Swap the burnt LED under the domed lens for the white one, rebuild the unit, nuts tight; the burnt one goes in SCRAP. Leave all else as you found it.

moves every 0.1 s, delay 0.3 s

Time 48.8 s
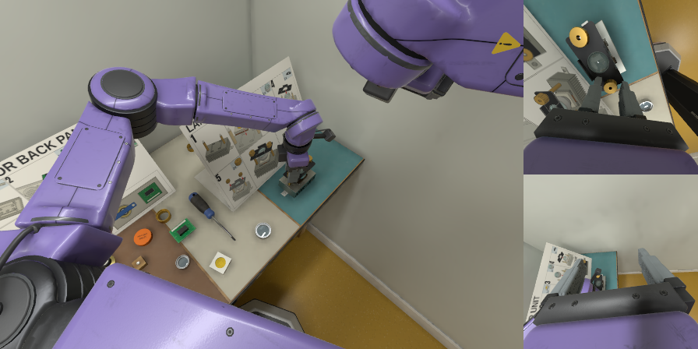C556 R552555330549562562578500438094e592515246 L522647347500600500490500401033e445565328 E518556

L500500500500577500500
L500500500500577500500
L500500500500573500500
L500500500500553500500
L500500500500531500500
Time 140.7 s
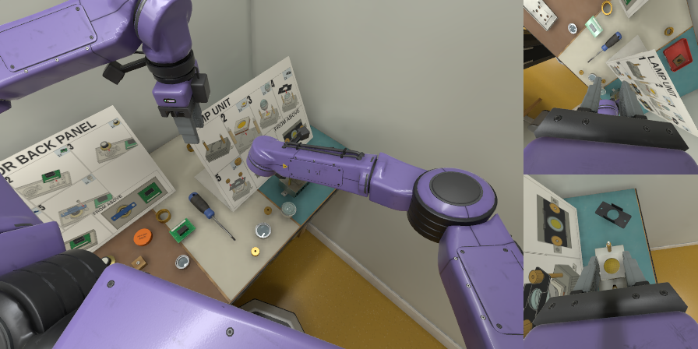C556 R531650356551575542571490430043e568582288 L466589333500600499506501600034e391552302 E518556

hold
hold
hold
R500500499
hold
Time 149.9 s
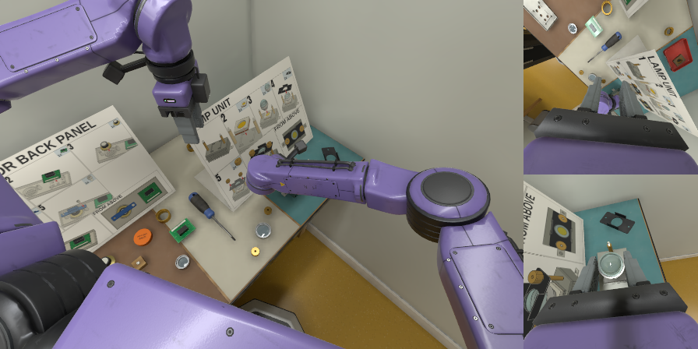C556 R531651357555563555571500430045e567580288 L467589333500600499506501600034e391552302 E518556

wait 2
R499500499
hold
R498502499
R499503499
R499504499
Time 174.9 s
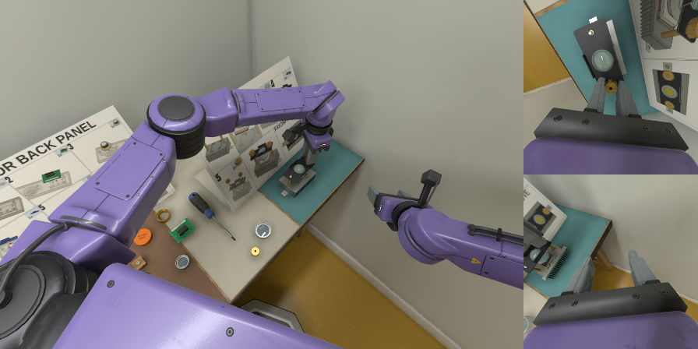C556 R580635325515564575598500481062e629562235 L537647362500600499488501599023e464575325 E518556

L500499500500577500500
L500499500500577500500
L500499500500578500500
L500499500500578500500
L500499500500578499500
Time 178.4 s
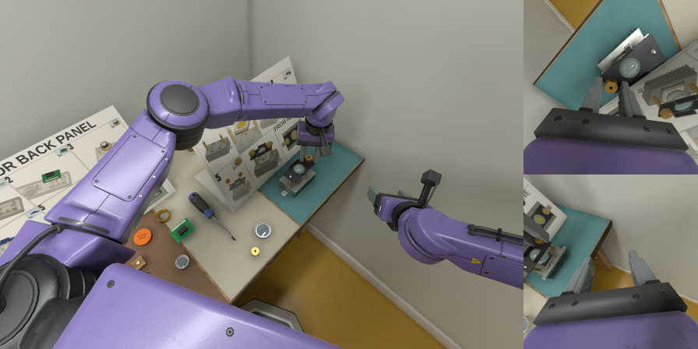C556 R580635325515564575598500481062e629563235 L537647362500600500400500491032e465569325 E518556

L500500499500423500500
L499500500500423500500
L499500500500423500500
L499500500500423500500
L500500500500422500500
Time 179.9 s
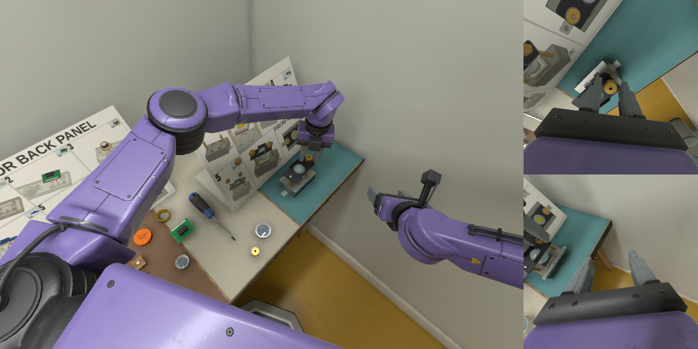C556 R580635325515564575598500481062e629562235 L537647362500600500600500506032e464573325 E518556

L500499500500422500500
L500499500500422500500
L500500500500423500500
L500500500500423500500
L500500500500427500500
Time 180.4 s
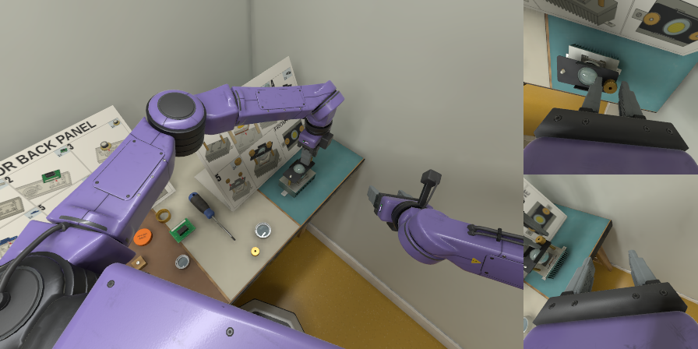C556 R580635325515564575598500481062e629563235 L537647362500600500545500589032e464574325 E518556

L500500500500446500500
L500500500500468500500
hold
hold
hold
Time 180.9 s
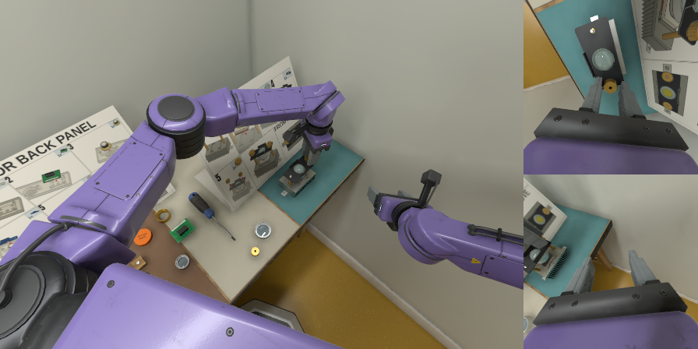C556 R580635325515564575598500481062e629562235 L537647362500600500462500593032e463576325 E518556

hold
L499500499500508500481
L499500499499518500500
L499500499500537500500
L499500499500555500500
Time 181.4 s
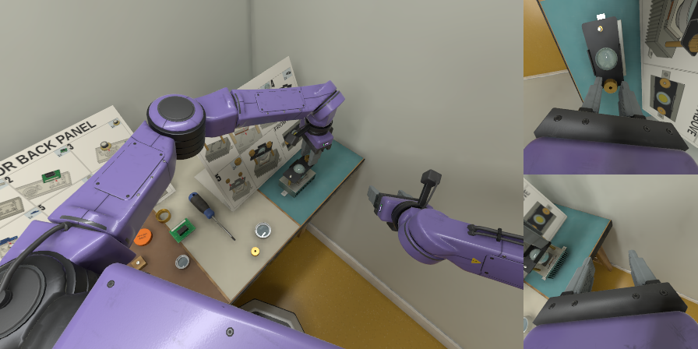C556 R580635325515564575598500481062e629562235 L537647362500600500459500591023e463576325 E518556

L499500499500568500500
L499500499500574500500
L499500499500577500500
L499500500500577500500
L499500500500578500500
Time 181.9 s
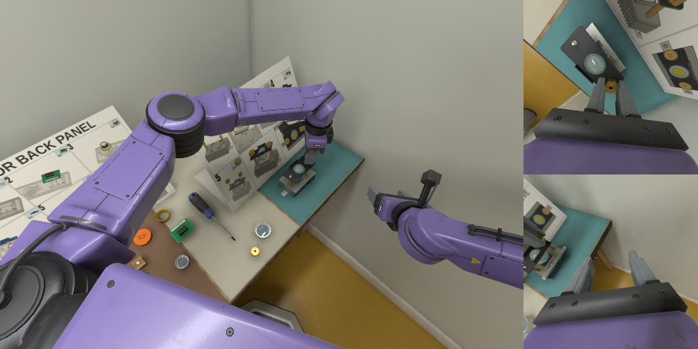C556 R580635325515564575598500481062e629562235 L537647362500600500527500596022e463574325 E518556

L499499500500578500500
L499499500500578500500
L499499500500577500500
L499499500500577500500
L499499500500577500500
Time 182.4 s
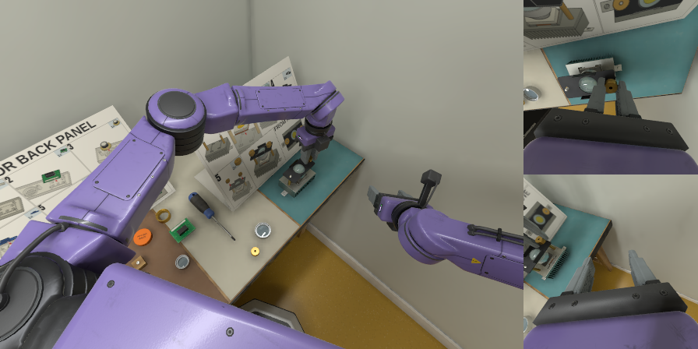C556 R580635325515564575598500481062e629563235 L537647362500600500597500525022e464573325 E518556

L499499500500577500500
L500499500500578500500
L500499500500578500500
L500499500500578499500
L500499500500577499500
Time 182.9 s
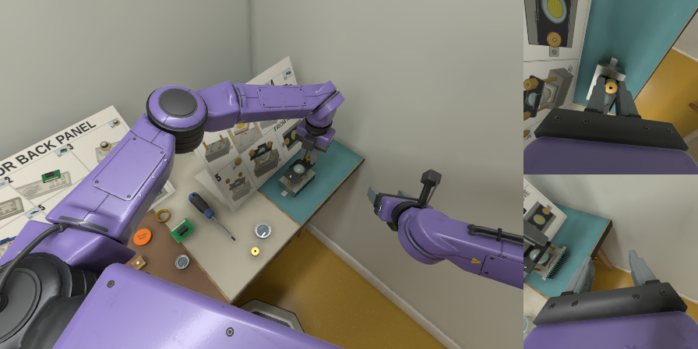C556 R580635325515564575598500481062e629562235 L537647362500600499571500429022e464571325 E518556

L500499500500577499500
L500499500500577499500
L500499499500577500500
L500499499500578500500
L500499499500578500500
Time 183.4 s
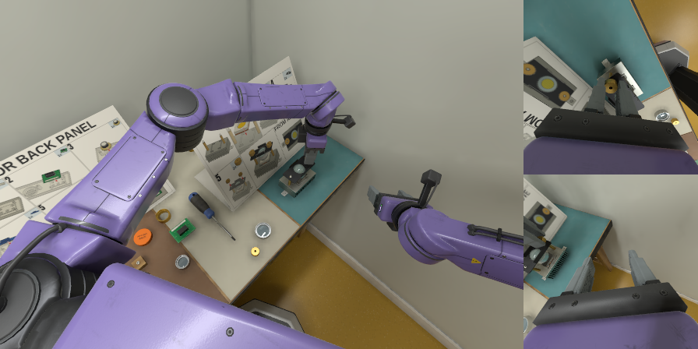C556 R580635325515564575598500481062e629562235 L537647362500600500475500403022e465570325 E518556

L500499499500578500500
L500499499500577500500
L500499499500577500500
L500499499500574500500
L500499499500554500500
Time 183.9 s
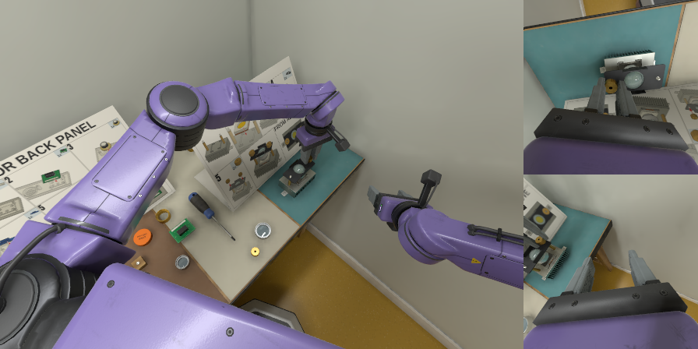C556 R580635325515564575598500481062e629562235 L537647362500600500404500474022e465569324 E518556

L499499499500532500500
hold
hold
hold
hold
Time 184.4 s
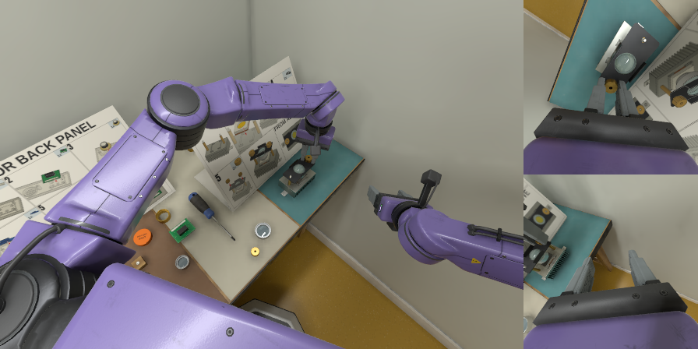C556 R580635325515564575598500481062e629562235 L537647362500600500408500540022e465569324 E518556

L499499499500492500510
L499500499500481500500
L499500499500462500500
L500501500500445500500
L500500500500432500500
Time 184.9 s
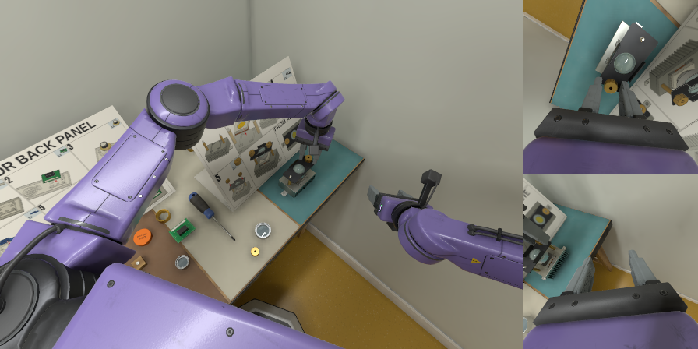C556 R580635325515564575598500481062e629563235 L537647362500600500406500535032e465569325 E518556

L500500500500426500500
L500499500500424500500
L500500500500423500500
L500500500500423500500
L500500500500423500500
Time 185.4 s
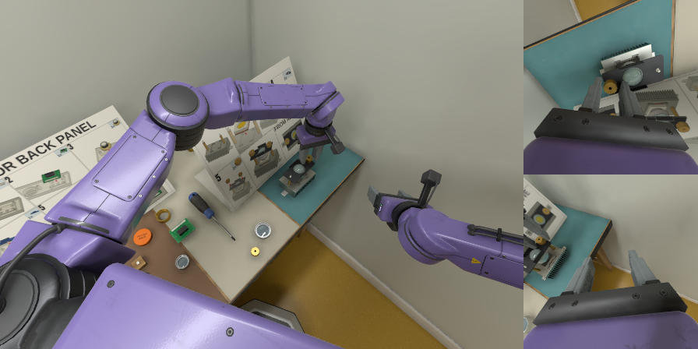C556 R580635325515564575598500481062e629562235 L537647362500600500412500453032e465570325 E518556

L500500500500423500500
L500500500500423500500
L500500500500423500500
L500500500500423500500
L499500500500423500500
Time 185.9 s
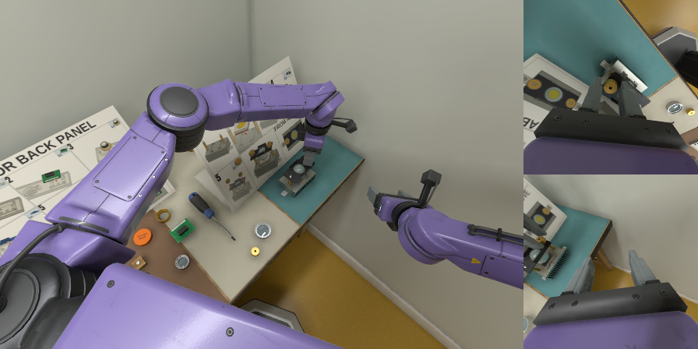C556 R580635325515564575598500481062e629562235 L537647362500600500496500400032e465571325 E518556

L499500500500423500500
L500500500500422501500
L500500500500422501500
L500500500500423501500
L500500500500423500500
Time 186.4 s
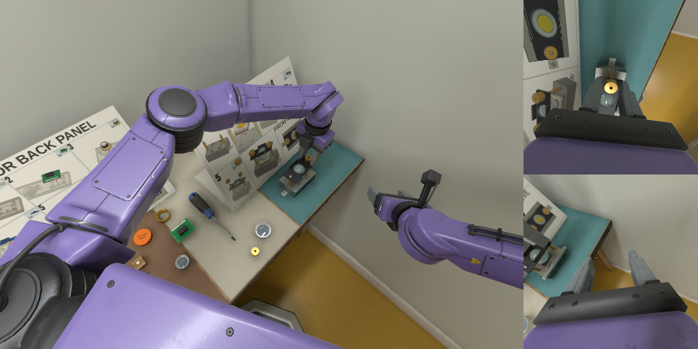C556 R580635325515564575598500481062e629562235 L537647362500600499584499446032e464572325 E518556

L500500499500423500500
L500500499500423500500
L500500500500423501500
L500499500500423501500
L500499500500422501500
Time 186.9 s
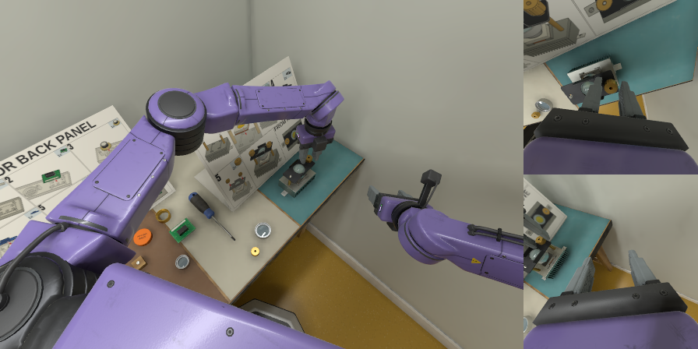C556 R580635325515564575598500481062e629562235 L537647362500600499589500545032e464573325 E518556

L500500500500426500500
L500500500500446500500
L500500500500468500500
hold
hold
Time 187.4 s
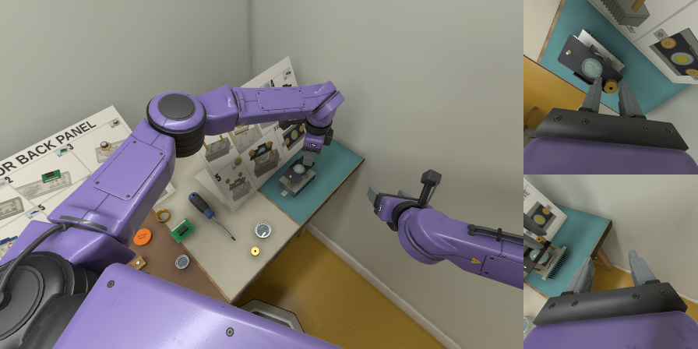C556 R580635325515564575598500481062e629562235 L537647362500600500511500599032e463575325 E518556

hold
hold
L500500500501508500481
L500500500501519500500
L500500500501538500500
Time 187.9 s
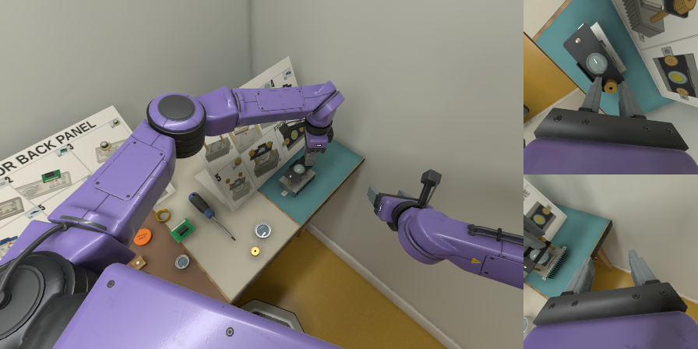C556 R580635325515564575598500481062e629562235 L537647362500600499499501600032e464575325 E518556

L500500500501555500500
L500500500500568500500
L500500500500574500500
L500500500500576500500
L500500500500577500500
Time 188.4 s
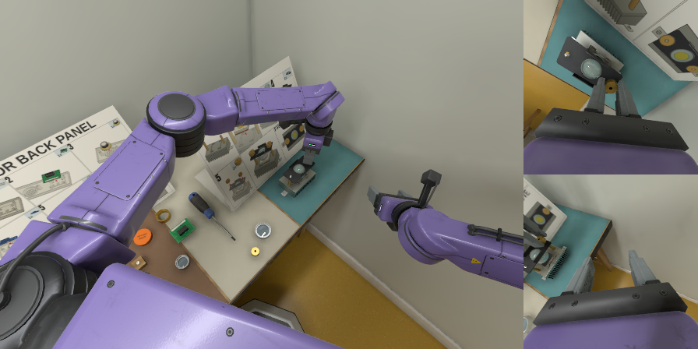C556 R580635325515564575598500481062e629563235 L537647362500600500548500588022e464574325 E518556

L500500500500577500500
L500500500500577500500
L500500500500577500500
L500500500500578500500
L500500500500578500500
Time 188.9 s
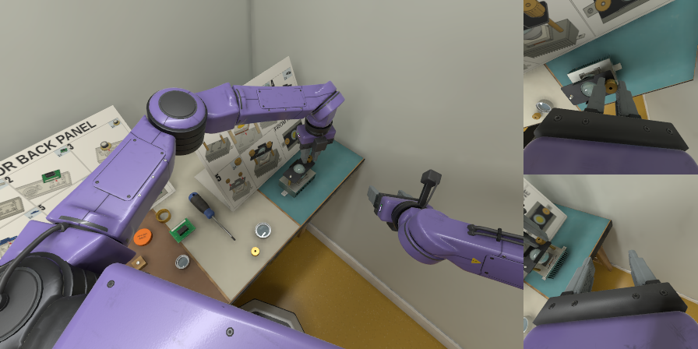C556 R580635325515564575598500481062e629562235 L537647362500600500600500504022e464572325 E518556

L500500500500578500500
L500500500500577500500
L500500500500577500500
L500500500500577500500
L500500500500578500500
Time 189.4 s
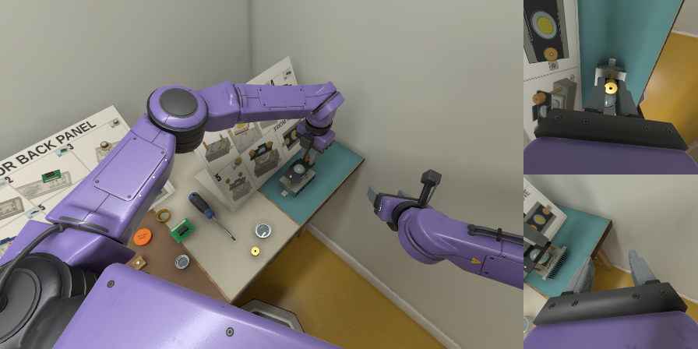C556 R580635325515564575598500481062e629563235 L537647362500600500554500416022e465571325 E518556

L500500500500578500500
L500500500500578500500
L500499500500577500500
L500499500500577500500
L500499500500577500500
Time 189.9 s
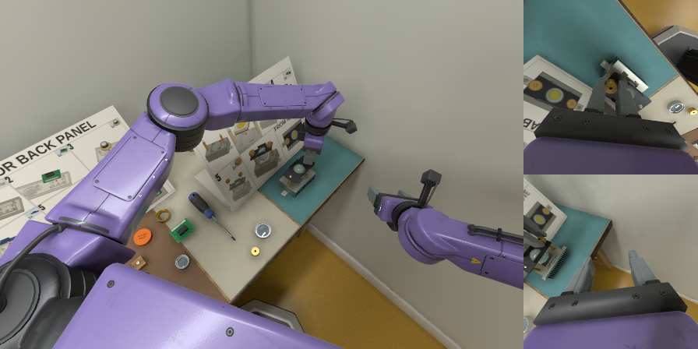C556 R580635325515564575598500481062e629562235 L537647362500600500454500411022e465570325 E518556

L500499500500577500500
L500499500500578500500
L500499500500574500500
L500499500500554500500
L500499500500532500500
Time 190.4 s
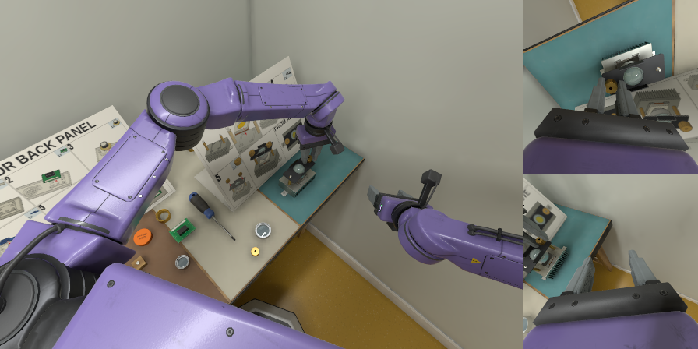C556 R580635325515564575598500481062e629562235 L537647362500600500400500494022e465569325 E518556

hold
hold
hold
hold
L500500500500492500510
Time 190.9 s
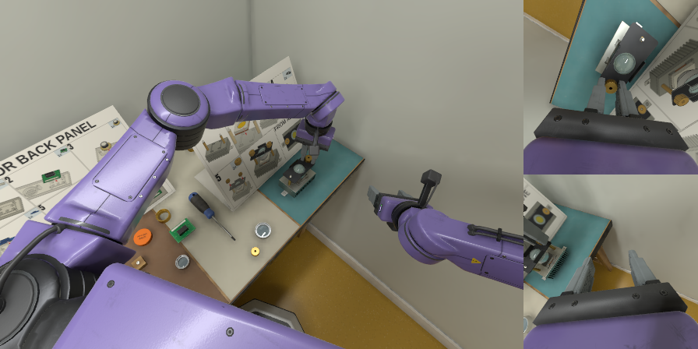C556 R580635325515564575598500481062e629562235 L537647362500600500409500541022e466569324 E518556

L500500500500482500500
L499501499500464500500
L499501499500448500500
L499500499500436500500
L500500500500430500500
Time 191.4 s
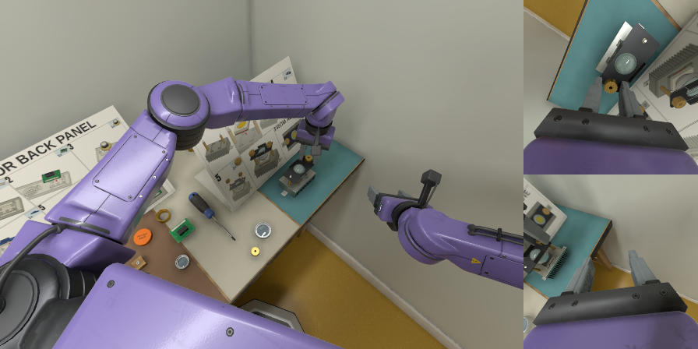C556 R580635325515564575598500481062e629563235 L537647362500600500404500527032e466569325 E518556

L500500500500428500500
L500500500500427500500
L500500500500427500500
L500500500500427500500
L500500500500427500500
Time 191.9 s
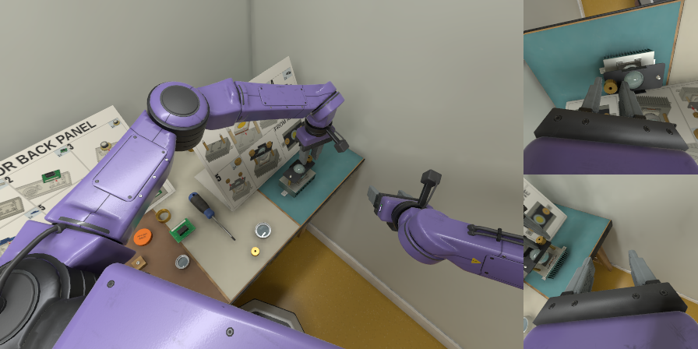C556 R580635325515564575598500481062e629563235 L537647362500600500420500441032e465570325 E518556

L500500500501427500500
L500500500501427500500
L500500500500427500500
L500500500500426499500
L499500500500426499500
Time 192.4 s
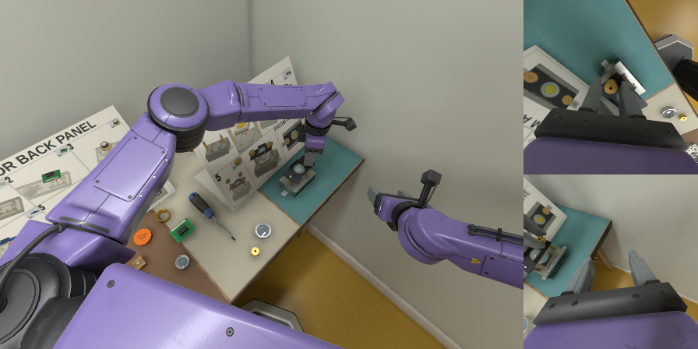C556 R580635325515564575598500481062e629562235 L537647362500600500505500400032e465571325 E518556

L499499500500427500500
L500499500500427500500
L500499500500427500500
L500500500500427500500
L500500500500427500500
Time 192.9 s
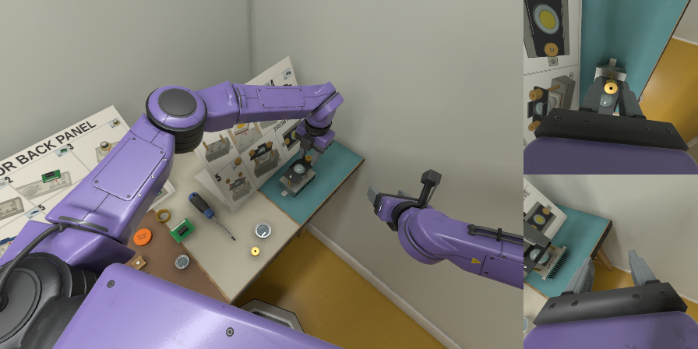C556 R580635325515564575598500481062e629562235 L537647362500600500586500449032e464572325 E518556

L500500499500427500500
L500500499500427500500
L500500500500427500500
L500500500500427500500
L500500500500430500500
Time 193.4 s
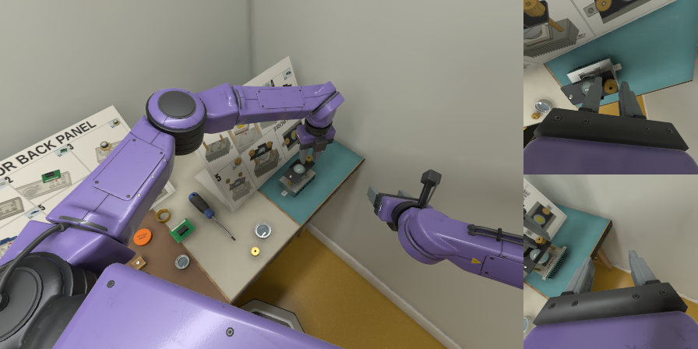C556 R580635325515564575598500481062e629562235 L537647362500600500590500544032e464573325 E518556

L500500500500449500500
L499500500500470500500
hold
hold
L500500499
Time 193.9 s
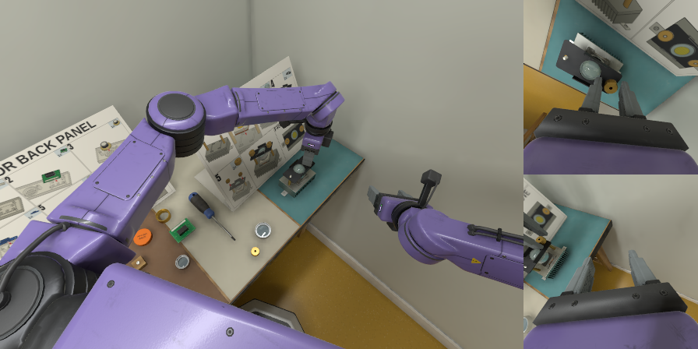C556 R580635325515564575598500481062e629562235 L537647362500600500530500595032e464574325 E518556

hold
hold
L500500500500508500481
L500500500500518500500
L501500501500536500500
L500500500499552500500
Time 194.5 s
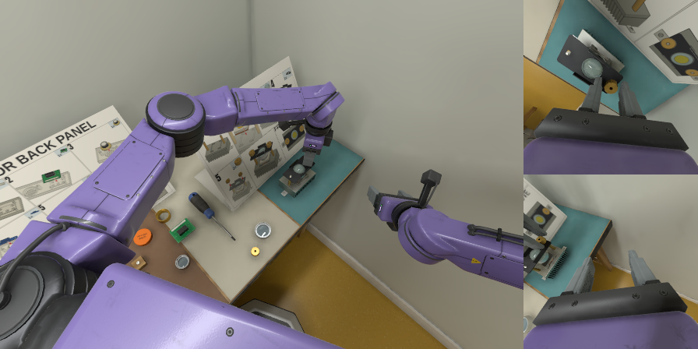C556 R580635325515564575598500481062e629562235 L537647362500600500527500596032e463575325 E518556

L500500500500564500500
L500500500500570500500
L500500500500572500500
L500500500500573500500
L500500499500573500500
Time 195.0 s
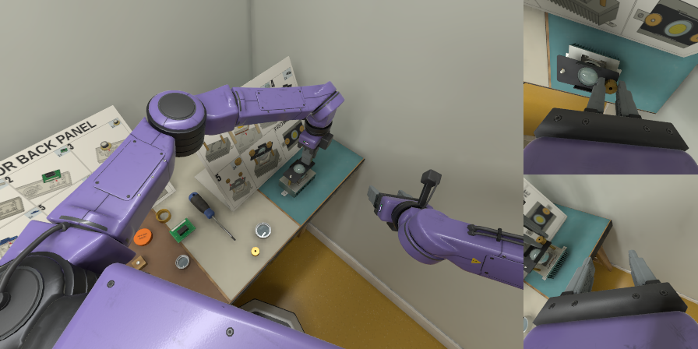C556 R580635325515564575598500481062e629563235 L537647362500600500575500567022e464574325 E518556

L500499499500573500500
L500499499500573500500
L500499499500573500500
L500499499500573500500
L500499500500573500500
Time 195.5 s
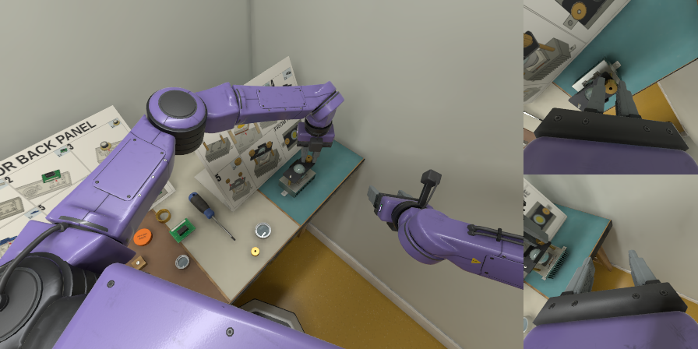C556 R580635325515564575598500481062e629563235 L537647362500600500597500475022e464572325 E518556

L500499500500573500500
L500499500500574500500
L500499500500574500500
L500499500500573499500
L500499500500573499500
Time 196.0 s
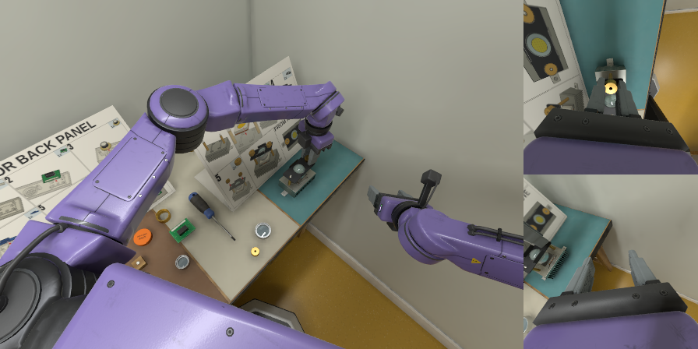C556 R580635325515564575598500481062e629562235 L537647362500600500533500406022e465571325 E518556

L500499500500573499500
L500499500500573500500
L500499500501573500500
L500499500501573500500
L500499500501574500500
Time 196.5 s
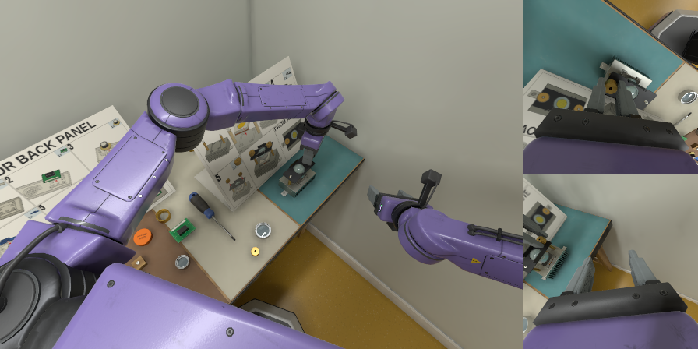C556 R580635325515564575598500481062e629562235 L537647362500600499439500421022e465570325 E518556

L500499500500574500500
L500499500500571500500
L500499500500553500500
L500500500500531500500
hold
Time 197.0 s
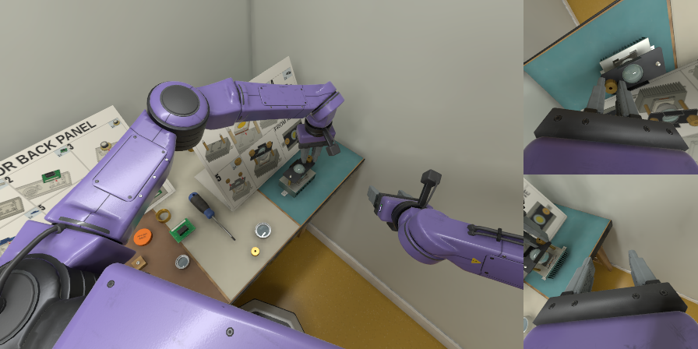C556 R580635325515564575598500481062e629562235 L537647362500600500400500506023e465569324 E518556

L500500499
hold
hold
hold
hold
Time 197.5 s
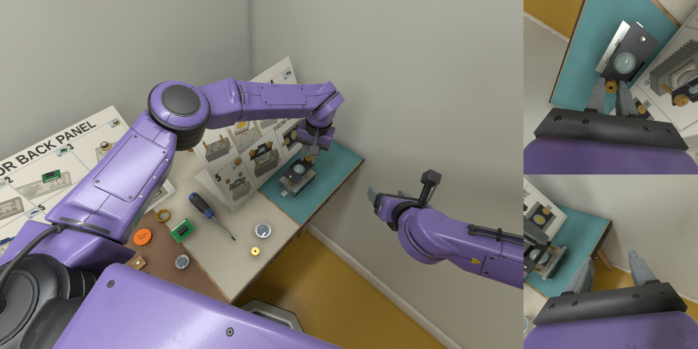C556 R580635325515564575598500481062e629563235 L537647362500600500408500540022e466569324 E518556

L500500499500501500512
hold
hold
hold
L500497501
L500492500
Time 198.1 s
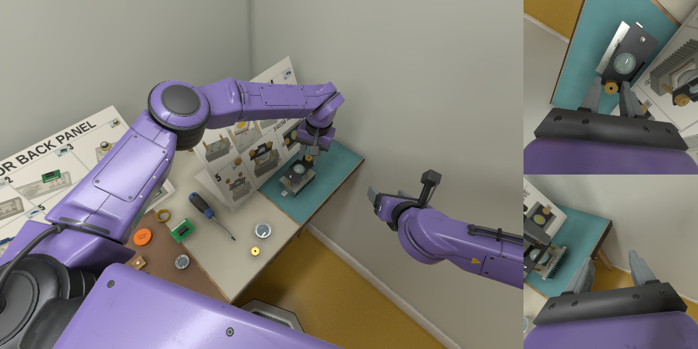C556 R580635325515564575598500481062e629563235 L537647362500600500409500541034e466569325 E518556

L499482499
L497471496
L493465489
L487467480500499500500
L479477467500498500500
L471489455499496500500
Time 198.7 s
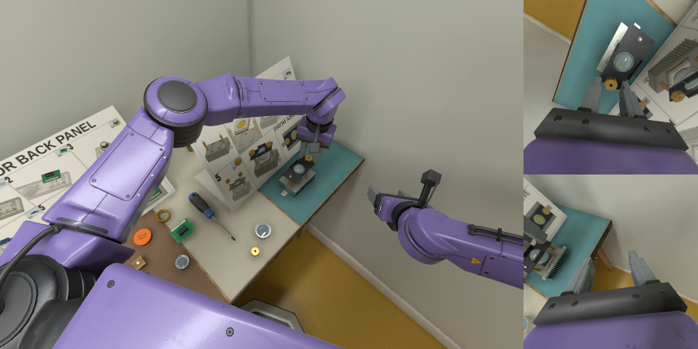C556 R580635325515564575598500481062e629562235 L537642362500600500409500541034e463565325 E518556

L465499445499495500500
L462505439499495500500
L460508437499495500500
L460510436499495500500
L460510435499495500500
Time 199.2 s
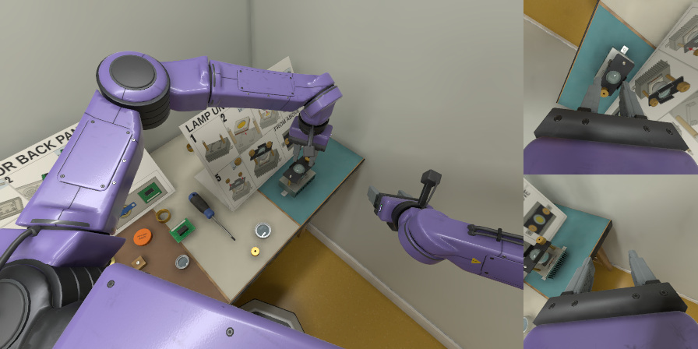C556 R580635325515564575598500481062e629563235 L527635347501600501407500537034e447557326 E518556

L460510435499495501500
L460510435499496501500
L460511435499496501500
L461512438499496500500
L464516443499495500500
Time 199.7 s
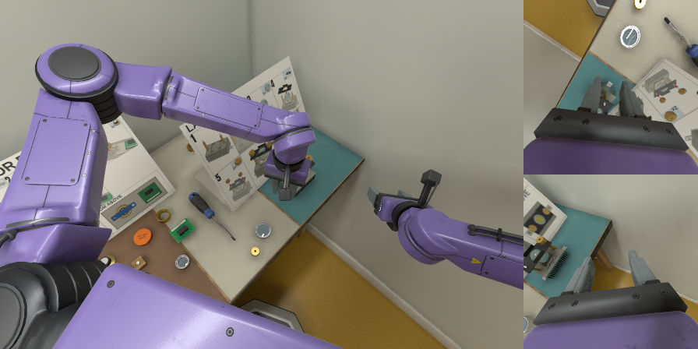C556 R580635325515564575598500481062e629563235 L512639323501600501405501531034e432555325 E518556

L470522453
L478531465
L486536477499498501500e505522505
L493537488
L497531494
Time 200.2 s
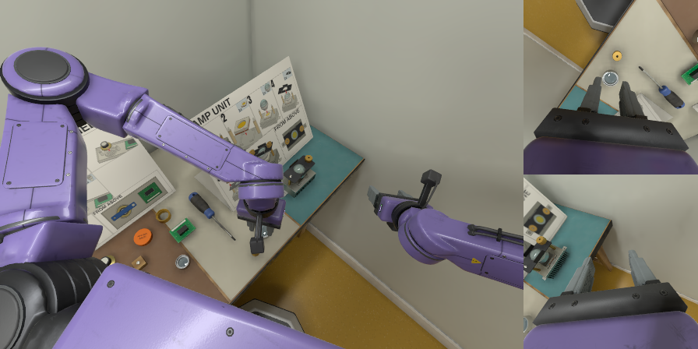C556 R580635325515564575598500481062e629563235 L498645301501600500403501526034e424557324 E518556

L499523498500500500500
L500514499
hold
L500503500
hold
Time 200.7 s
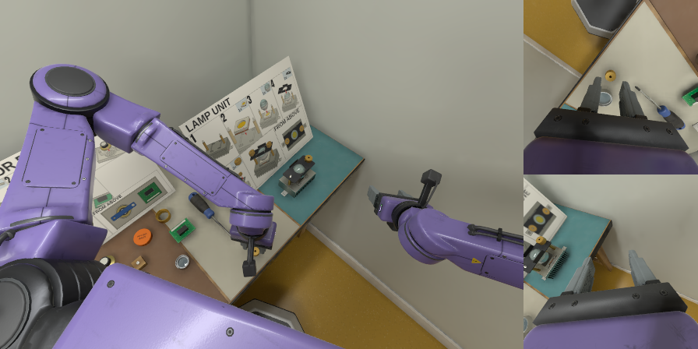C556 R580635325515564575598500481062e629562235 L495657297500600500403500525034e427564326 E518556

hold
L500500500
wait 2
L500505500
L500510500
L500516500
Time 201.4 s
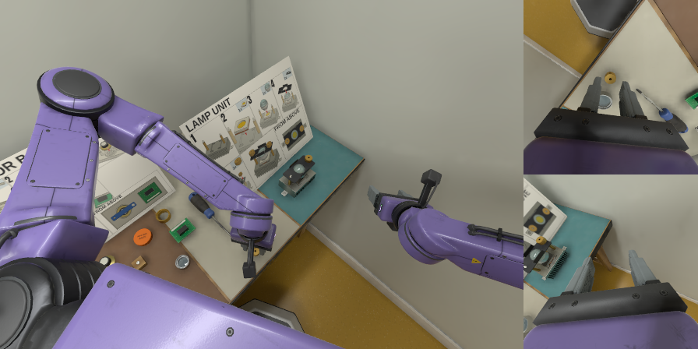C556 R580635325515564575598500481062e629562235 L495658297500600500403500525034e427564326 E518556

L500519500
L500518500
L501515500
L501511499
L500508500
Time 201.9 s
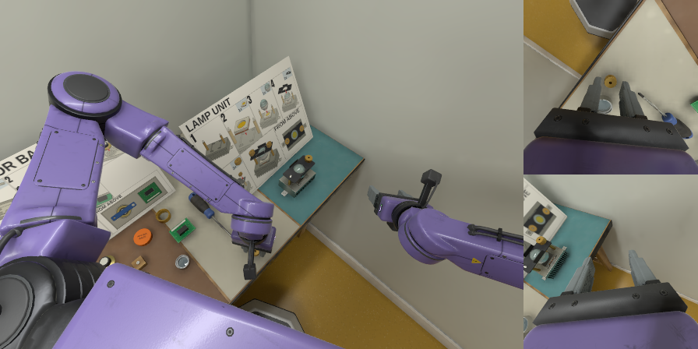C556 R580635325515564575598500481062e629562235 L496664297500600500403500525034e429567327 E518556

hold
L499502500500500500479
hold
hold
hold
